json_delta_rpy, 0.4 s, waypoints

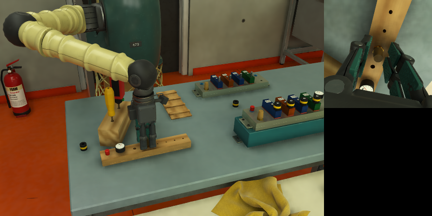R 870 -131 53, 0 0 -100, 100 0 0, 32. Base. Camera 1681 -320 677, -82 25 -52, 30 95 -2

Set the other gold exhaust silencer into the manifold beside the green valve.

{"arm": {"position": {"x": -0.2, "y": -0.4, "z": -0.3}, "grip": 0.00}}
